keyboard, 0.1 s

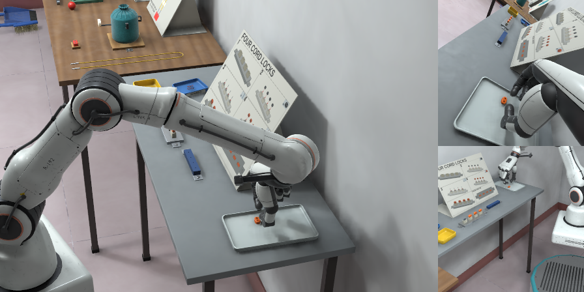R 119 1047 1303, -1 100 1, -18 -2 98, 10, tips 24 44 155, 25 89 157, 9 62 105, -14 57 94, -30 55 84. Base. Camera 1077, 1 55 84, 100 -1 0

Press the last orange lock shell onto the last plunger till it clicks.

> f1 x1
